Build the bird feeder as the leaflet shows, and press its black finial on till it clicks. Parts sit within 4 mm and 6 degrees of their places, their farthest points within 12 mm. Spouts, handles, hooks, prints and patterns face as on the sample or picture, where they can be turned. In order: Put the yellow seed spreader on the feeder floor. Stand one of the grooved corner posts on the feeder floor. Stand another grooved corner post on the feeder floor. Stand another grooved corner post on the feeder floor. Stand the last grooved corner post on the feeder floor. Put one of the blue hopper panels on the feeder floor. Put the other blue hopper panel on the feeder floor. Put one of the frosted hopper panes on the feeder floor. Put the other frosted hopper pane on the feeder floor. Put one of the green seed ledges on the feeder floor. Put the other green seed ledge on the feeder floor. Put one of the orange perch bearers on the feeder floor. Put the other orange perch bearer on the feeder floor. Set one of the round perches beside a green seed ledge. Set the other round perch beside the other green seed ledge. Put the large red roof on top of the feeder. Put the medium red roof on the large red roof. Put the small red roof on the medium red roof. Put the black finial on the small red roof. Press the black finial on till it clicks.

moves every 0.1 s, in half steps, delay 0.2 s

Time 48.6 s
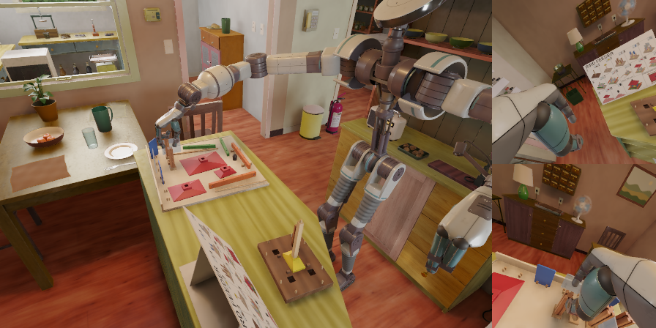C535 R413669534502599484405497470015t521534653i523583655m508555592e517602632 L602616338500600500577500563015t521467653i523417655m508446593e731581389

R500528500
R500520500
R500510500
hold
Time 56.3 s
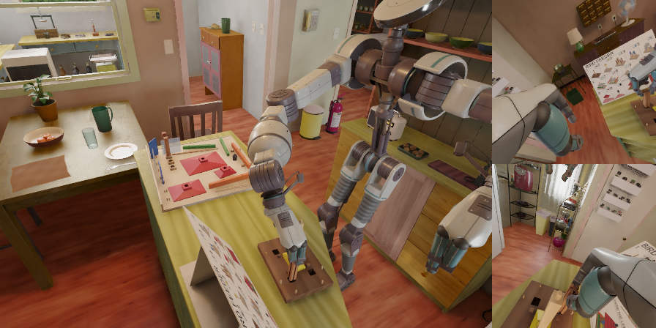C535 R538669379517599500523496403002t522540653i524573655m508550580e540609514 L602616338500600500577500563015t521467653i523417655m508446593e731581389

R500510500
R500510500
R500506500
hold
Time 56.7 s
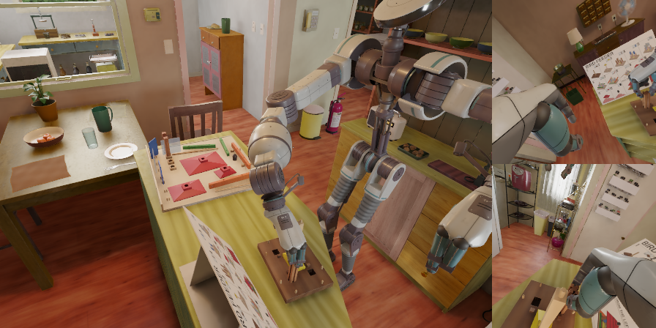C535 R538671379517598500522496403002t522540653i524573655m508550580e540610514 L602616338500600500577500563015t521467653i523417655m508446593e731581389

hold
R500510500
R500516500
R500522500500500497500
R500528500
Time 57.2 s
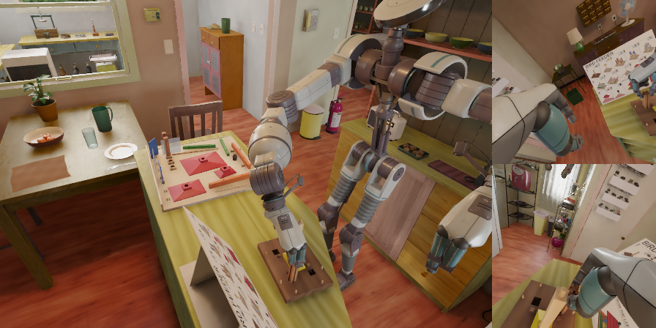C535 R538672379517598500522496403002t522540653i524573655m508550580e540611514 L602616338500600500577500563015t521467653i523417655m508446593e731581389

R500530500
R500528500
R498520499
R500518500
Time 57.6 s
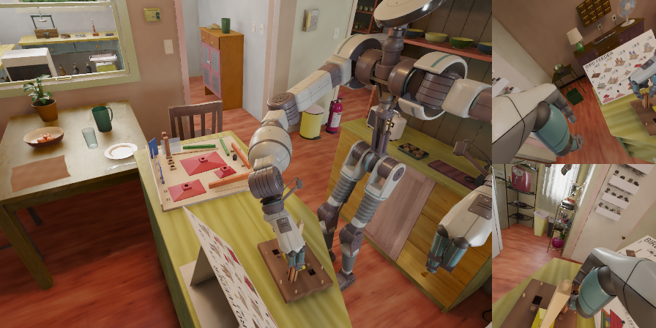C535 R538675379519598499522495403002t522540652i524573655m508550580e541613513 L602616338500600500577500563015t521467653i523417655m508446593e731581389

R500510500e495496504
R500504500
R500502500
hold
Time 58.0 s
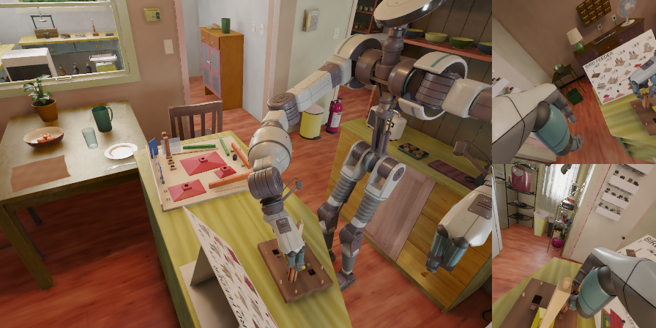C535 R538675379519598499522495403002t522540652i524574655m508550580e541612513 L602616338500600500577500563015t521467653i523417655m508446593e731581389

hold
hold
Rt503519494i503482494
Rt501506498i501494498
